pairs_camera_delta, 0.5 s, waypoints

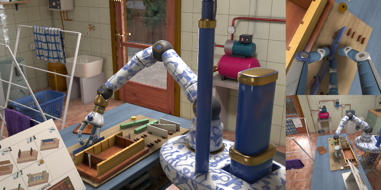R -257 222 1583, -32 94 -11, -76 -19 62, 22, tips 0 -19 147, 16 10 146, -16 9 146. Base. Camera 785, -2 -94 -33

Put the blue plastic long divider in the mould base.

position x=+1 y=+11 z=+4 rotation rx=+0.1 ry=+0.0 rz=+0.1 grip=-16 thumb thumb_x=+0 thumb_y=+11 thumb_z=+0 index index_x=-7 index_y=-4 index_z=+0 middle middle_x=+7 middle_y=-3 middle_z=+0
